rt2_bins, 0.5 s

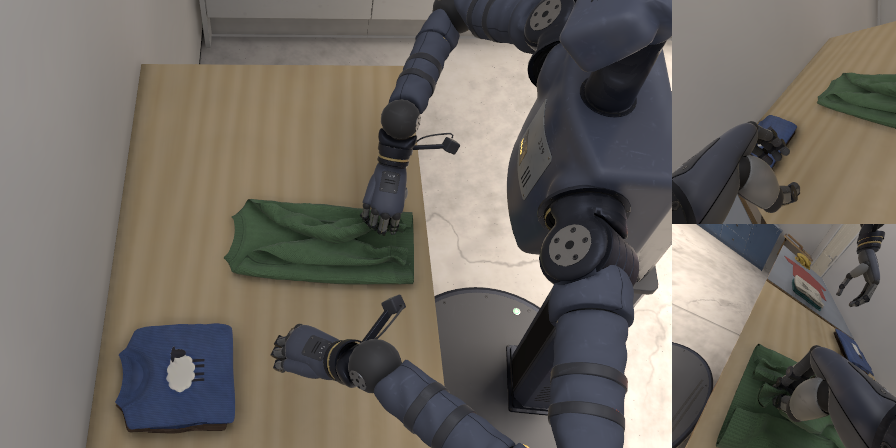R 319 -44 53, -1 8 -100, 12 99 7, 0, tips 14 37 125, 23 49 125, 4 49 126, -13 47 122, -28 49 109. L 440 291 163, 2 -14 -99, -92 40 -7, 40, tips 15 -20 124, 21 -75 126, 4 -74 125, -13 -75 121, -27 -77 109. Base. Camera 407 781 1327, 1 -54 -84, -100 -9 4

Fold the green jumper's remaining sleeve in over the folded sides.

0 121 116 112 131 128 150 255 128 128 128 128 128 128 128 128 128 128 128 128 128 128 128 128 128 128 128 128 128 149 128 128 128 128 128 128 128 128 128 128 128 128 128 128 128 128 128 128
